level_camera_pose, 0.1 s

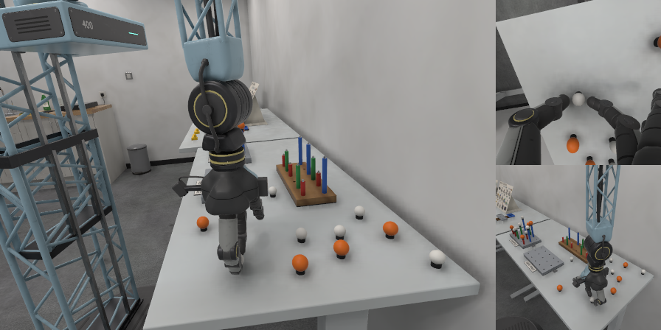R -46 329 457, 0 100 0, 14 0 99, 30, tips 0 -28 176, 30 125 157, 0 26 178, -30 125 157. Camera 364, -3 32 95, 100 8 0
R489582364500600500514500599030t500500500i500500500m500500500r500500500

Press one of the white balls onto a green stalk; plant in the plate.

R489582364500600500514500599027t500503500i500499500m500497500r500499500
